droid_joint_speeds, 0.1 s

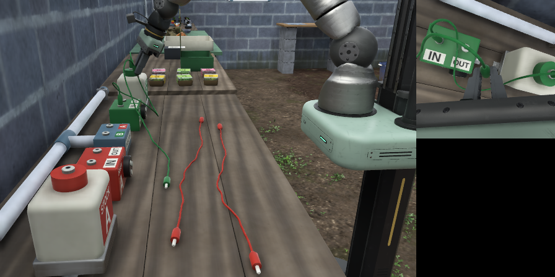R joints 37 36 11 92 8 27 -58, 631 -289 173, 46 -7 -89, 33 -91 24, 13. Torso joints 520. Base. Camera 507 926 397, -9 -93 -37, -100 9 0

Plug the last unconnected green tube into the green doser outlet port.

[0.17, 0.09, 0.32, 0.17, 0.46, -0.51, 0.15, 1.00, 0.000, 0.000, 0.000, 0.00]
